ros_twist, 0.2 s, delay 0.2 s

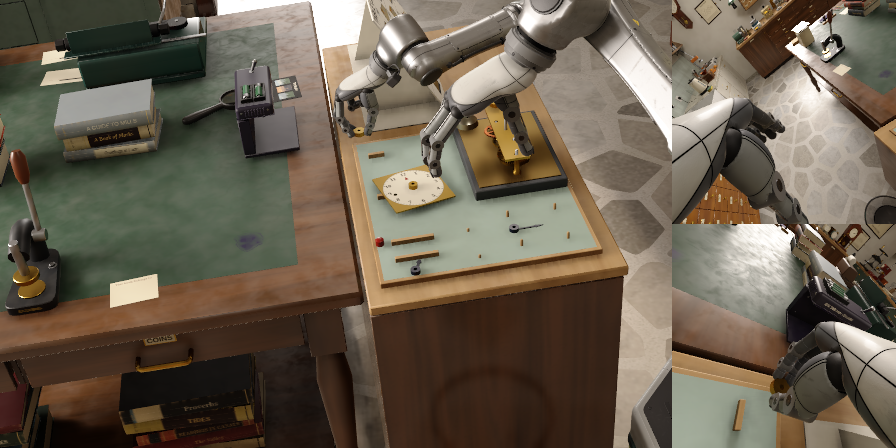R 757 -459 64, 0 -1 -100, 94 -34 0, 17, tips 16 34 135, 26 67 135, 7 68 136, -11 46 60. L 633 237 435, 0 0 -100, -100 0 0, 104, tips 9 10 133, 25 -112 135, 6 -113 135, -11 -113 131. Base. Camera 832 1324 1172, 0 -80 -60, -99 9 -13

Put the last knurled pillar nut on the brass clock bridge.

right_twist: {linear: {x: 0.000, y: 0.000, z: 0.000}, angular: {x: 0.00, y: 0.00, z: 0.00}}
right_gripper: {position: 0.002}
right_thumb: {thumb_x: 0.000, thumb_y: 0.000, thumb_z: 0.000}
right_index: {index_x: 0.000, index_y: 0.000, index_z: 0.000}
right_middle: {middle_x: 0.000, middle_y: 0.000, middle_z: 0.000}
right_ring: {ring_x: 0.000, ring_y: 0.000, ring_z: 0.000}
left_twist: {linear: {x: 0.000, y: 0.000, z: 0.000}, angular: {x: 0.00, y: 0.00, z: 0.00}}
left_gripper: {position: 0.104}
left_thumb: {thumb_x: 0.000, thumb_y: 0.000, thumb_z: 0.000}
left_index: {index_x: 0.000, index_y: 0.000, index_z: 0.000}
left_middle: {middle_x: 0.000, middle_y: 0.000, middle_z: 0.000}
left_ring: {ring_x: 0.000, ring_y: 0.000, ring_z: 0.000}
cmd_vel: {linear: {x: 0.000, y: 0.000}, angular: {z: 0.00}}
